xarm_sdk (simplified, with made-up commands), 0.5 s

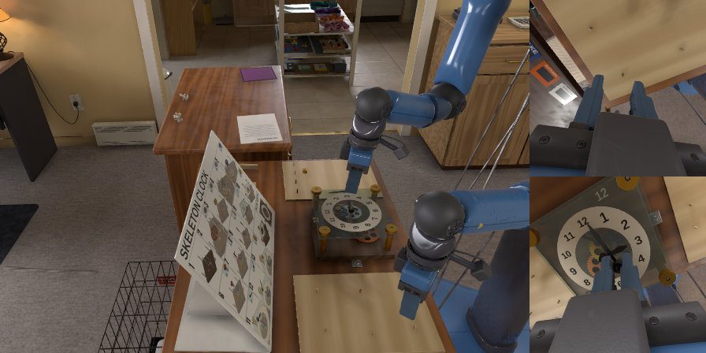R 426 24 138, 10 -3 -99, -29 -96 0, 12. L 368 340 91, 0 0 -100, -60 -80 0, 35. Base. Camera 644 834 752, 0 -81 -58, -100 2 -2
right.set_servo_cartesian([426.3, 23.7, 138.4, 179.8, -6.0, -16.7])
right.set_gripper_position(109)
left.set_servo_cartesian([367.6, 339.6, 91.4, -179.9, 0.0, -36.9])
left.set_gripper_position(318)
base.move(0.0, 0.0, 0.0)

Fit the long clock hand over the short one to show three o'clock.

right.set_servo_cartesian([434.3, 46.7, 134.1, 180.1, -6.1, -22.7])
right.set_gripper_position(0)
left.set_servo_cartesian([367.4, 339.4, 91.6, -179.9, -0.1, -36.9])
base.move(0.0, -0.1, 0.0)
